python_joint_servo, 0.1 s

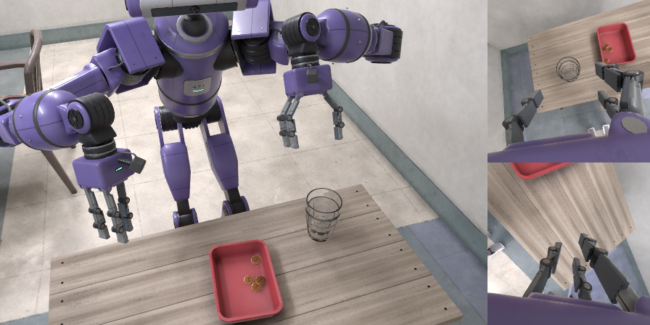R joints 78 81 -22 111 -101 98 0, 616 -292 149, 35 0 -94, 66 -72 24, 30. L joints 101 82 -36 129 -99 97 66, 565 176 233, 55 -3 -84, -5 -100 0, 106. Torso joints 369. Camera 1284 -216 833, -74 22 -64, 30 95 -1
right.servo_j([1.360, 1.417, -0.383, 1.933, -1.761, 1.703, -0.001])
right.gripper.move(0.030)
left.servo_j([1.765, 1.432, -0.624, 2.248, -1.731, 1.695, 1.156])
left.gripper.move(0.106)
torso.move(0.369)

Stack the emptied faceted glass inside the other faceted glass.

finish()
